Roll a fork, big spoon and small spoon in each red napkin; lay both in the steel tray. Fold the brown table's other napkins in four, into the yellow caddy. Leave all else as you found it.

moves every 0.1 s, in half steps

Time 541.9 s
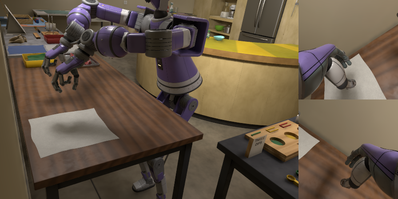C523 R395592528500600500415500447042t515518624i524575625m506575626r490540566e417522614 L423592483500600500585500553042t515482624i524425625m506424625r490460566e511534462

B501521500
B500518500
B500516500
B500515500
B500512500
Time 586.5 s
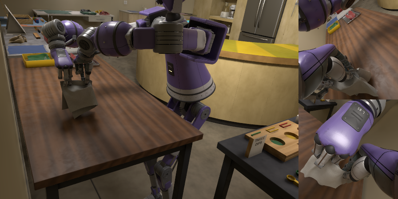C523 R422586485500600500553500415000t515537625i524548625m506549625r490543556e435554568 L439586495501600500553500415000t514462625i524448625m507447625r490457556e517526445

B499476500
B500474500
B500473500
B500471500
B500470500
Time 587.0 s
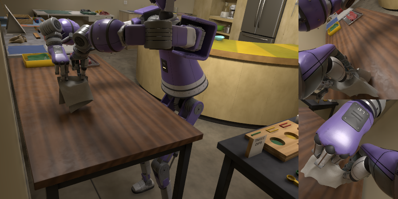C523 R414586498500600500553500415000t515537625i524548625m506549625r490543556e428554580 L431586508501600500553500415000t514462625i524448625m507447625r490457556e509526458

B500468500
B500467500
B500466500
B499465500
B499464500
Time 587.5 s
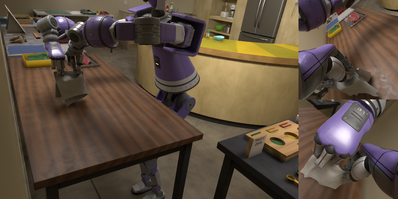C523 R405586514500600500553500415000t515537625i524548625m506549625r490543556e418554596 L422586524501600500553500415000t514462625i524448625m507447625r490457556e500526473

B500463500
B500462500
B500462500
B500461500
B500460500
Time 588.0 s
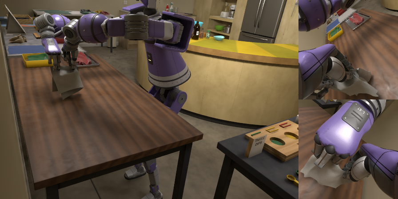C523 R394586531500600500553500415000t515537625i524548625m506549625r490543556e408554613 L411586541501600500553500415000t514462625i524448625m507447625r490457556e489526490

B499459500
B499459500
B500459500
B500459500
B500459500
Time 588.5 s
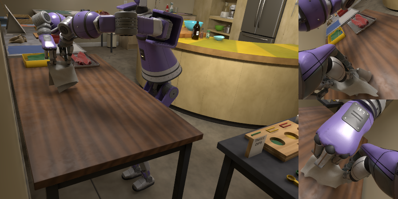C523 R382586550500600500553500415000t515537625i524548625m506549625r490543556e396554632 L399586560501600500553500415000t514462625i524448625m507447625r490457556e478526509

B500460500
B500460500
B499460500
B499460500
B500460500
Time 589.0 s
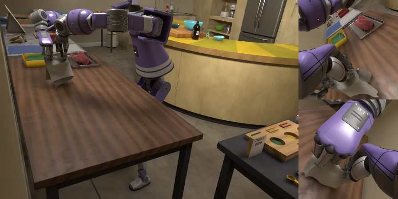C523 R371586569500600500553500415000t515537625i524548625m506549625r490543556e385555651 L388586579501600500553500415000t514462625i524448625m507447625r490457556e466526528

B500461500
B500462500
B500462500
B500462500
B499463500
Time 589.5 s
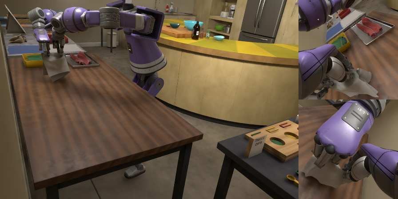C523 R360586587500600500553500415000t515537625i524548625m506549625r490543556e374554669 L377586597501600500553500415000t514462625i524448625m507447625r490457556e455526546

B499464500
B500465500
B500466500
B500468500
B500468500
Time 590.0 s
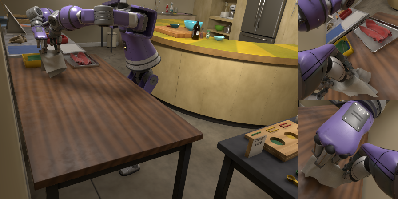C523 R350586603500600500553500415000t515537625i524548625m506549625r490543556e364555685 L367586613501600500553500415000t514462625i524448625m507447625r490457556e446526562

B500469500
B499471500
B499472500
B500474500
B500476500
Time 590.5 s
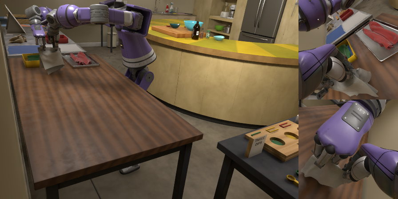C523 R342586616500600500553500415000t515537625i524548625m506549625r490543556e356554699 L359586626501600500553500415000t514462625i524448625m507447625r490457556e437526576

B500477500
B500479500
B500480500
B500482500
B500484500
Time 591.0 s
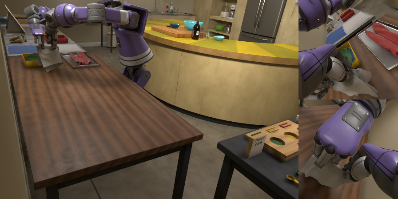C523 R337586626500600500553500415000t515537625i524548625m506549625r490543556e350554708 L354586636501600500553500415000t514462625i524448625m507447625r490457556e432526586

B500486500
B500488500
B500489500
B500491500
B500493500
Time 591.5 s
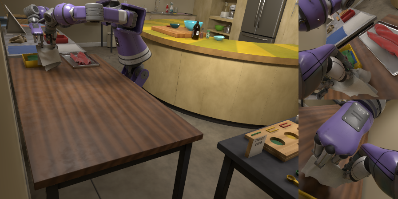C523 R333586631500600500553500415000t515537625i524548625m506549625r490543556e346554714 L350586641501600500553500415000t514462625i524448625m507447625r490457556e428526591

B500495500
hold
hold
hold
hold
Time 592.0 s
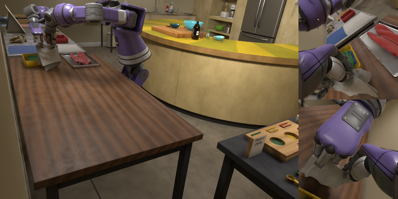C523 R333586631500600500553500415000t515537625i524548625m506549625r490543556e346554715 L350586641501600500553500415000t514462625i524448625m507447625r490457556e427526592

hold
hold
R496486500 L496486500
R492470498499500502500 L492470498499500502500
R488460501498502504500 L487460502498502504500
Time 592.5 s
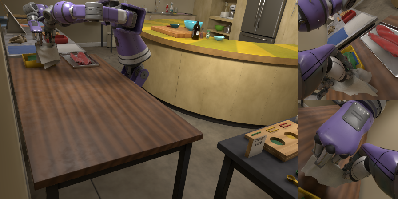C523 R332582631499600500553500415000t515537625i524548625m506549625r490543556e345553714 L349582641500600500553500415000t514462625i524448625m507447625r490457556e427525592

R484460505498502504500 L485458508498502504500
R480464507 L481464510498502504500
R481474510497502501500 L478474511496500503500
R475482516496502503500 L474482518496500503500
R471490525495500502500 L472488523495500502500e472480526
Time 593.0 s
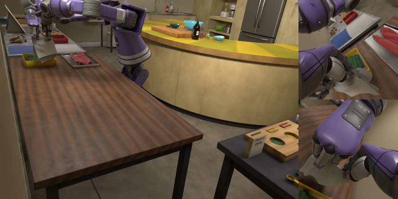C523 R326574634497600497552499415000t515537625i524548625m506549625r490543556e344548716 L343574645497600497552499415000t514462625i524448625m507447625r490457556e423521596

R467494532494500499500 L468494530495500502500
R465494536494500499500 L465494536495500502500
R467496537495500502500 L467498537494500499500
R469500536495500502500 L468500538494500499500
R471510537494500499500 L471508537493500501500
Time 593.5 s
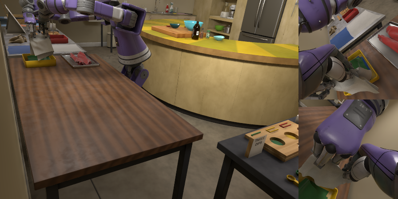C523 R317573643497600491552494415000t515537625i524548625m506549625r490543556e342549723 L334573654497600491552494415000t514462625i524448625m507447625r490457556e413519606

R471518537493500496500 L474516536491500500500
R476526532493500496500 L476526532492500498500e468500539
R479530530492500498500 L479532530492500498500
R486538522492500498500 L486534522492500498500
R490538515495500497500e503518520 L490536515495500497500
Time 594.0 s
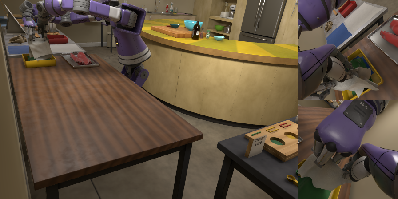C523 R312581651500599484552486416000t515537625i524548625m506549625r490543556e342555730 L328581661500599484552486416000t514462625i524448625m507447625r490457556e405520615

R494532511496500498500e502512513 L493532510496500498500
R495522504496502498500e502510508 L495522504
R499512502 L501512503498500499500
hold
L500498500
